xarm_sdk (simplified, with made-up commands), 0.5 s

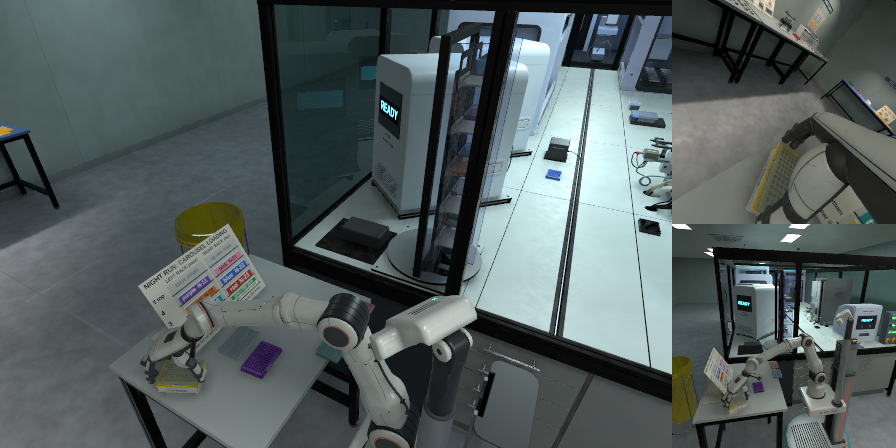R 706 158 58, 4 -5 -100, 89 46 1, 127, tips 22 -7 177, 34 142 178, 9 141 178, -14 60 83, -31 57 76. Base. Camera -116 588 1094, 43 -73 -53, -87 -50 -1
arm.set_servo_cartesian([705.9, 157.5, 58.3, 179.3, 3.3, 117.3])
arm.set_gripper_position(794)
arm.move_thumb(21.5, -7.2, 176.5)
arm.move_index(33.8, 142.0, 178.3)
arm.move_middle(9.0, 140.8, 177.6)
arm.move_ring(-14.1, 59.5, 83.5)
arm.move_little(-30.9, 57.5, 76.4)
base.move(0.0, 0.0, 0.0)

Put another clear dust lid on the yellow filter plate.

arm.set_servo_cartesian([655.8, 154.2, 58.6, 179.7, 2.7, 127.6])
arm.set_gripper_position(701)
arm.move_thumb(21.2, -3.3, 177.2)
arm.move_index(33.8, 141.7, 178.4)
arm.move_middle(9.1, 136.6, 177.9)
arm.move_ring(-14.2, 59.7, 83.2)
arm.move_little(-29.9, 57.4, 77.0)
base.move(0.1, 0.2, 0.0)
